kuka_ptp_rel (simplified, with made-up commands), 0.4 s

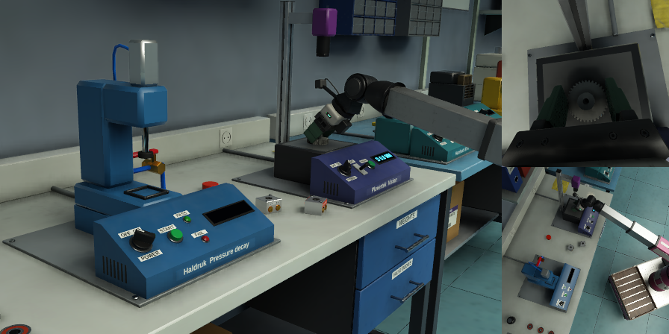R joints 49 101 209 242 10 -59 165, 676 -812 122, 55 -41 -73, -60 -80 0, 55. Camera 860 715 395, 0 -97 -24, -100 0 2

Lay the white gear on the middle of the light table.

PTP_REL {A1 0.01, A2 -0.08, A3 0.0, A4 -0.1, A5 0.02, A6 0.08, A7 -0.03}
GRIP(45.9)
